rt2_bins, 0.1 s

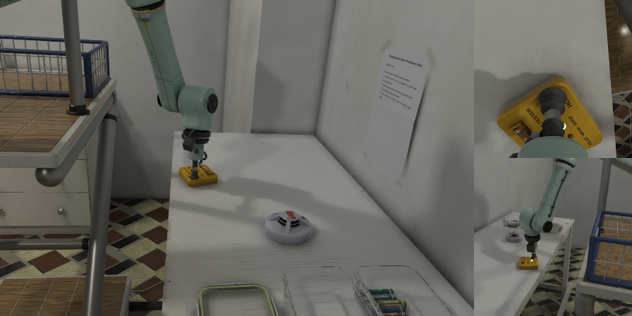R 99 485 22, 17 -4 -98, 0 -100 4, 40. Camera 1041 449 465, -92 14 -37, 12 99 7

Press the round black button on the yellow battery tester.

0 128 129 134 128 128 128 0
